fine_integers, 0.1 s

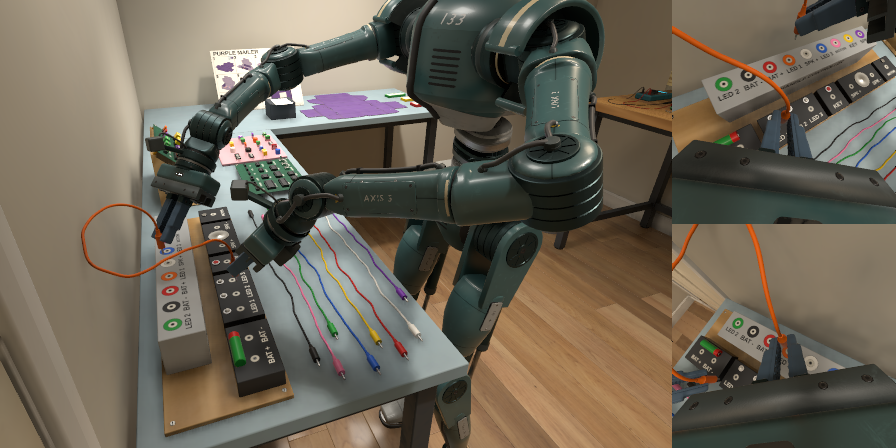R 659 51 983, 54 45 -71, 64 -77 0, 11. L 548 150 955, 52 -45 -72, -64 -77 1, 11. Base. Camera 609 776 1365, -31 -82 -48, -94 35 0
65889,5129,98292,-25257,-9137,-10362,1084,54810,14998,95476,25319,-9098,10102,1085,0,0,0

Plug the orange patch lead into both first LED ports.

65815,5082,96389,-25286,-9150,-10345,19,54728,15154,92782,25341,-9138,10248,48,9,2,-2
